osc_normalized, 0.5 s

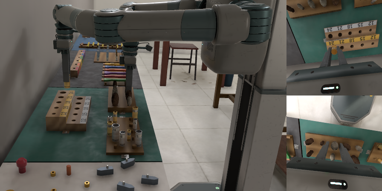R 420 -172 52, 0 0 -100, -1 100 0, 45. L 682 -96 126, -1 0 -100, -1 100 0, 22. Base. Camera 489 1169 522, -10 -93 -34, -100 8 5

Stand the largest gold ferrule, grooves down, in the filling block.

[0.000, 0.000, 0.000, 0.000, 0.000, 0.000, 0.30, 0.038, -0.035, -0.061, 0.000, 0.000, 0.000, 1.00, 0.000, 0.000, 0.000]
